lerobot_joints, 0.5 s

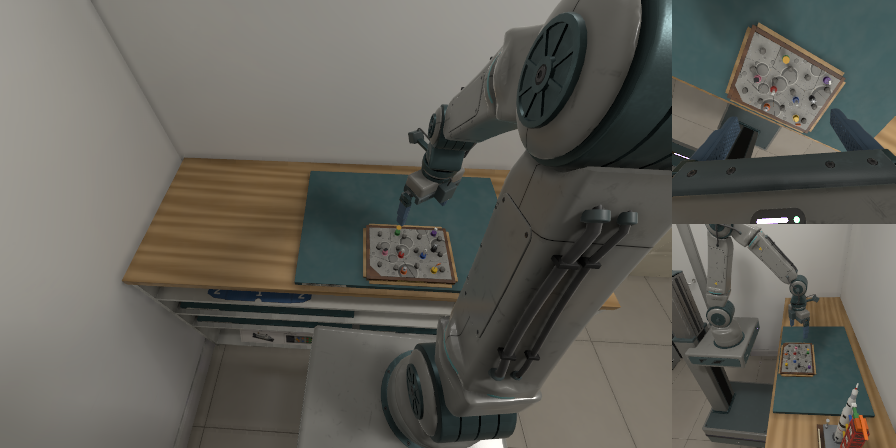R joints -9 11 -10 127 3 43 -38, 432 2 218, 0 0 -100, 57 -82 0, 110. Torso joints 535. Base. Camera -5 158 756, 57 6 -82, 10 -99 0
{"j1.pos": -9.3, "j2.pos": 10.6, "j3.pos": -9.9, "j4.pos": 126.6, "j5.pos": 2.8, "j6.pos": 43.1, "j7.pos": -37.6, "grip.pos": 100, "t1.pos": 535.1, "forward.pos": 0.0, "left.pos": 0.0, "turn_left.pos": 0.0}

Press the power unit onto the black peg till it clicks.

{"done": true}
